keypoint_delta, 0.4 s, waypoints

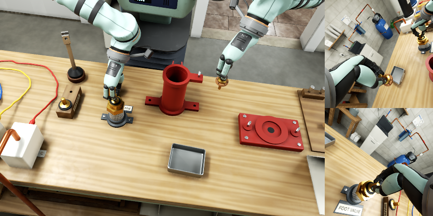R -101 669 526, 0 100 0, -43 0 -90, 6, tips 13 30 104, 18 48 105, 4 48 105. L 192 501 482, 0 100 0, 60 0 80, 6, tips 13 -29 104, 17 -49 105, 4 -48 105. Base. Camera 803, 5 81 59, 100 -7 0

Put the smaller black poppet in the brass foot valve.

R500513501497501495502501505t501508497i499495498m501497499 L500500500497500496504500505t500496499i500504499m500503499 B500500500
